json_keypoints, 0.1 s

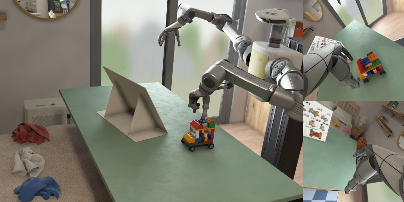R 511 -438 327, 0 0 -100, 100 0 0, 104, tips 9 -10 133, 25 112 135, 6 113 135, -11 113 131. L 507 366 175, -2 -2 -100, -27 96 -1, 40, tips 13 -12 128, 16 -90 130, 7 -47 80, -11 -43 71. Base. Camera 918 1754 749, -13 -93 -34, -99 12 6
{"right": {"points": [510.7, -438.6, 447.1, 448.9, -438.2, 327.0, 572.6, -438.4, 327.1], "thumb": [8.8, -10.0, 133.1], "index": [24.9, 112.3, 134.9], "middle": [6.5, 112.7, 135.3], "ring": [-11.4, 113.1, 131.3]}, "left": {"points": [509.2, 368.3, 295.1, 498.8, 394.8, 174.7, 514.9, 337.0, 175.6], "thumb": [12.8, -12.3, 128.4], "index": [16.3, -89.7, 130.2], "middle": [6.9, -47.2, 80.0], "ring": [-10.6, -43.1, 70.8]}, "base": [0.0, 0.0, 0.000]}

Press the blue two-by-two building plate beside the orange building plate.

{"right": {"points": [510.3, -438.8, 447.1, 448.6, -438.4, 327.0, 572.3, -438.5, 327.2], "thumb": [8.8, -9.9, 133.1], "index": [24.9, 112.2, 134.9], "middle": [6.5, 112.7, 135.4], "ring": [-11.4, 113.0, 131.4]}, "left": {"points": [494.9, 357.9, 314.1, 484.4, 384.5, 193.7, 500.7, 326.3, 194.6], "thumb": [12.7, -12.0, 128.7], "index": [16.3, -89.1, 130.0], "middle": [6.9, -47.3, 80.1], "ring": [-10.7, -43.7, 70.4]}, "base": [0.0, 0.1, 0.000]}
